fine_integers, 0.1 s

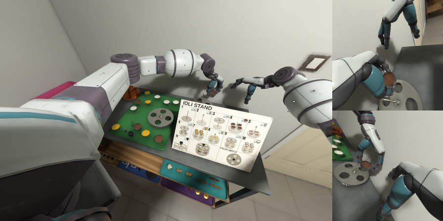R 960 103 193, 11 18 -98, 52 83 21, 119, tips 21 -14 152, 30 130 154, 6 130 154. L 903 264 164, -1 0 -100, -93 38 1, 46, tips 21 -25 153, 33 -93 154, 9 -91 154. Base. Head 42 43. Camera 161 54 628, 54 49 -69, 67 -74 0
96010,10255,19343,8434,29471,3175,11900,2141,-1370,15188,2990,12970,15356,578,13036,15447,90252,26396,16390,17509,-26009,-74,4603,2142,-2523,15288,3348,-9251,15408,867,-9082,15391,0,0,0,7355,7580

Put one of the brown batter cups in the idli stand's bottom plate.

95962,10333,19444,8428,29464,3174,11900,2125,-1353,15192,2996,12954,15362,572,13023,15453,90288,26678,11790,17589,-26075,34,3105,2254,-4149,14969,3239,-8262,15238,848,-8304,15205,0,8,1,7347,7569
